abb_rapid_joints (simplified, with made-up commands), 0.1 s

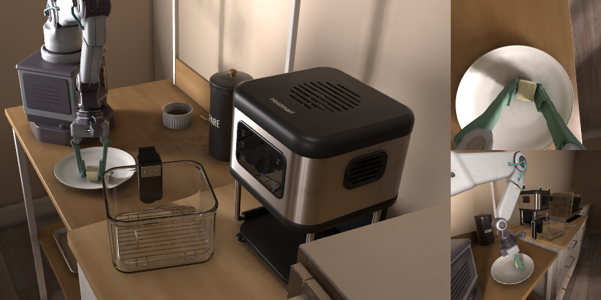R joints 48 65 146 9 -49 -167, 178 -235 775, 12 -30 -95, -93 -38 1, 26. Camera 782 -1328 1548, -21 84 -50, 96 26 4
MoveAbsJ [48.1,65.3,145.6,8.6,-48.9,-167.1], v10, fine, tool0;
g_MoveTo 25.6;

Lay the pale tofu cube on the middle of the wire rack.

MoveAbsJ [48.1,65.1,145.7,8.6,-48.7,-167.1], v10, fine, tool0;
g_MoveTo 25.0;
